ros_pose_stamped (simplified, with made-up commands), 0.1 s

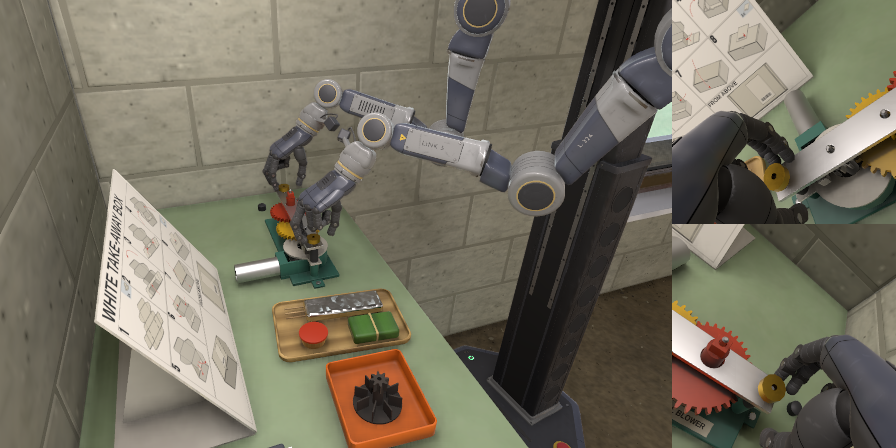R 449 -412 104, 0 0 -100, 99 -12 0, 43, tips 14 20 125, 25 80 126, 6 76 125, -10 41 63, -22 39 56. L 483 -163 104, 0 1 -100, -99 12 0, 42, tips 15 -21 124, 24 -76 126, 6 -80 127, -10 -41 63, -22 -40 57. Base. Camera 822 570 601, -40 -76 -51, -89 46 1
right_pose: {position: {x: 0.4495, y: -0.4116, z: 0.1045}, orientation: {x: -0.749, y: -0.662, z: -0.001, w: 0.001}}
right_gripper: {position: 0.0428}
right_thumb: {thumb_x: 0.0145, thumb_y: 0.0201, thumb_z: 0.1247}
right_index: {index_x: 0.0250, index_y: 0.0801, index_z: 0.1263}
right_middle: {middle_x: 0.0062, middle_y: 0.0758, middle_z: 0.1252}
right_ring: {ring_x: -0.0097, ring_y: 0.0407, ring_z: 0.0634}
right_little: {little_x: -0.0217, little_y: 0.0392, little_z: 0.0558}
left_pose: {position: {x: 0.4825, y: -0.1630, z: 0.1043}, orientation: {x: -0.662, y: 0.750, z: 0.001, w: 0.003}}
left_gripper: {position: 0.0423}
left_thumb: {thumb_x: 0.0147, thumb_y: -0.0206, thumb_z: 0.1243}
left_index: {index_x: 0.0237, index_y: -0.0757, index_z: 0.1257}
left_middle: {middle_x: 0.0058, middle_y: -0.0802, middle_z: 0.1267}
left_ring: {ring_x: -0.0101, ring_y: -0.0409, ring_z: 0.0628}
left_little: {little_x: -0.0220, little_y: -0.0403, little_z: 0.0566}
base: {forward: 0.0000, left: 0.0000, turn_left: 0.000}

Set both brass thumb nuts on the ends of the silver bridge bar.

right_pose: {position: {x: 0.4648, y: -0.4172, z: 0.1045}, orientation: {x: -0.720, y: -0.694, z: -0.002, w: 0.001}}
right_gripper: {position: 0.0375}
right_thumb: {thumb_x: 0.0144, thumb_y: 0.0200, thumb_z: 0.1247}
right_index: {index_x: 0.0234, index_y: 0.0730, index_z: 0.1257}
right_middle: {middle_x: 0.0062, middle_y: 0.0728, middle_z: 0.1252}
right_ring: {ring_x: -0.0097, ring_y: 0.0403, ring_z: 0.0654}
right_little: {little_x: -0.0218, little_y: 0.0396, little_z: 0.0571}
left_pose: {position: {x: 0.4970, y: -0.1693, z: 0.1047}, orientation: {x: -0.694, y: 0.720, z: -0.001, w: -0.002}}
left_gripper: {position: 0.0371}
left_thumb: {thumb_x: 0.0147, thumb_y: -0.0204, thumb_z: 0.1243}
left_index: {index_x: 0.0235, index_y: -0.0722, index_z: 0.1249}
left_middle: {middle_x: 0.0065, middle_y: -0.0729, middle_z: 0.1249}
left_ring: {ring_x: -0.0101, ring_y: -0.0408, ring_z: 0.0642}
left_little: {little_x: -0.0219, little_y: -0.0403, little_z: 0.0574}
base: {forward: -0.0001, left: -0.0005, turn_left: -0.003}
